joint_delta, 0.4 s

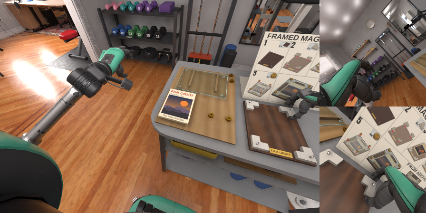R joints 48 38 -24 65 43 -60 1, 656 -382 826, 0 -1 -100, 100 2 0, 51, tips 15 13 124, 24 79 125, 6 78 125, -10 43 56, -22 42 51. L joints -3 47 8 135 5 -51 41, 523 319 1013, 66 13 -74, -74 -3 -67, 57, tips 15 -11 124, 24 -83 125, 6 -83 126, -10 -40 66, -22 -39 60. Torso joints 246. Base. Head 19 42. Camera 130 28 1295, 61 25 -75, 33 -94 -4

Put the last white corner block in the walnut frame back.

R499499500498500502499509t500496500i500503500m500506500r500497508l500498505 L501500499500500499500500t500500500m500499500r500500500l500499500 B500500500 E500499
